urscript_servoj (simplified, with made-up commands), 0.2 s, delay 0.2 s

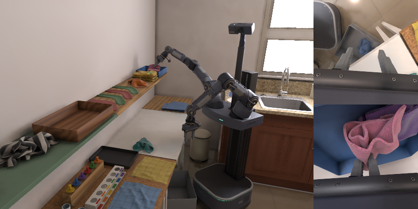R joints -83 -44 -79 33 -65 80 -6, 297 -824 1250, 53 -34 -77, 72 67 20, 10. L joints -8 60 3 83 -32 45 -56, 534 95 872, -1 0 -100, 100 0 -1, 55. Torso joints 592. Base. Camera 1532 1277 1670, -49 -81 -33, -86 51 1
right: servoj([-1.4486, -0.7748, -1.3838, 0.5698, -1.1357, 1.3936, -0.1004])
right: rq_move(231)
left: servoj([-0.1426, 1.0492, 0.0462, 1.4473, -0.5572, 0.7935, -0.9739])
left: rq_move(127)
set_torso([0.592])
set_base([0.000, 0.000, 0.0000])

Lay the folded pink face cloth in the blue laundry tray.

right: servoj([-1.4690, -0.8366, -1.3726, 0.4370, -1.1102, 1.4214, -0.2048])
right: rq_move(242)
left: servoj([-0.1424, 1.0497, 0.0462, 1.4465, -0.5572, 0.7937, -0.9743])
set_base([0.000, 0.000, 0.0003])
